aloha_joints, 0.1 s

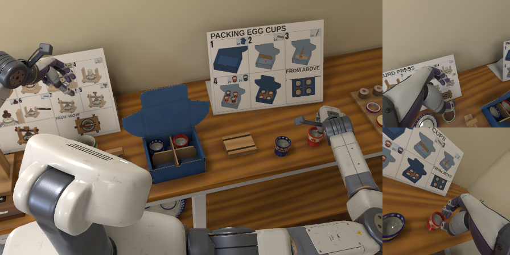R joints 26 67 -26 77 52 -38 28, 615 -588 97, 26 -2 -97, 91 -33 25, 13, tips 15 33 125, 24 60 125, 6 61 125, -10 40 66, -22 39 59. L joints 69 42 -46 96 60 -76 63, 657 169 314, 9 -49 -87, -98 -18 0, 50, tips 15 -14 125, 24 -79 126, 6 -79 125, -10 -40 66, -22 -40 60. Torso joints 681. Base. Camera -213 -158 1065, 67 -1 -74, -6 -100 -3
[1.205, 0.726, -0.808, 1.674, 1.046, -1.333, 1.091, 0.52, 0.015, -0.014, 0.125, 0.024, -0.079, 0.126, 0.006, -0.079, 0.125, -0.010, -0.040, 0.066, -0.022, -0.040, 0.060, 0.448, 1.173, -0.458, 1.352, 0.900, -0.655, 0.495, 0.13, 0.015, 0.033, 0.125, 0.024, 0.060, 0.125, 0.006, 0.061, 0.125, -0.010, 0.040, 0.066, -0.022, 0.039, 0.059, 0.681, 0.000, 0.000, 0.000]

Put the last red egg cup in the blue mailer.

[1.205, 0.726, -0.808, 1.673, 1.046, -1.333, 1.091, 0.52, 0.015, -0.014, 0.124, 0.024, -0.078, 0.125, 0.006, -0.079, 0.125, -0.010, -0.040, 0.067, -0.021, -0.039, 0.060, 0.437, 1.157, -0.462, 1.338, 0.884, -0.635, 0.497, 0.17, 0.015, 0.031, 0.125, 0.024, 0.063, 0.126, 0.006, 0.064, 0.125, -0.010, 0.040, 0.065, -0.021, 0.039, 0.059, 0.681, 0.000, 0.000, 0.000]
